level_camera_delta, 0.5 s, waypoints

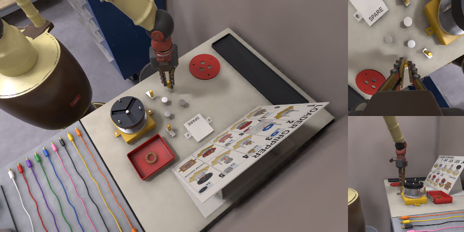R -62 718 475, 1 100 -1, -100 1 -6, 11. Base. Camera 784, -5 91 41, 100 5 0

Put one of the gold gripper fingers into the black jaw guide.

R460411462500523500489 B500501500
